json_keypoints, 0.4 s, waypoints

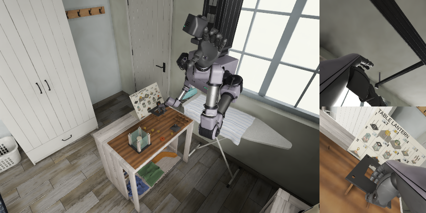R 60 -484 103, -1 1 -100, 20 -98 -1, 33, tips 15 23 124, 23 71 125, 5 71 126, -12 41 58, -27 38 54. L 512 331 1127, 86 44 25, 36 -18 -91, 96, tips 15 12 123, 26 -105 124, 5 -106 125, -16 -106 122, -40 -102 103. Base. Camera 942 716 1322, -46 -65 -61, -82 58 0
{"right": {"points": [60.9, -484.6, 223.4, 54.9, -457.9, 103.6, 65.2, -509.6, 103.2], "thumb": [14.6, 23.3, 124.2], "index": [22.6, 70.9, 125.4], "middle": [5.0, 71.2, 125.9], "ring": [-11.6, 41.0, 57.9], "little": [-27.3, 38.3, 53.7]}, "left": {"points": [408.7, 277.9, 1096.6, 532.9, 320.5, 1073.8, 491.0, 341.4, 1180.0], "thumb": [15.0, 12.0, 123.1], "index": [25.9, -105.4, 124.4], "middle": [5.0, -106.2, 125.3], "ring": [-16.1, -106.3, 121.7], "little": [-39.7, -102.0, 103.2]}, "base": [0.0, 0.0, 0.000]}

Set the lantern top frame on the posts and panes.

{"right": {"points": [61.6, -484.8, 301.1, 57.2, -466.0, 181.2, 64.7, -503.3, 181.1], "thumb": [18.8, 56.8, 112.1], "index": [21.7, 53.1, 120.0], "middle": [5.0, 52.2, 118.9], "ring": [-11.5, 41.8, 56.3], "little": [-27.2, 39.1, 52.2]}, "left": {"points": [408.8, 277.8, 1096.5, 533.0, 320.5, 1073.7, 491.1, 341.4, 1179.8]}}
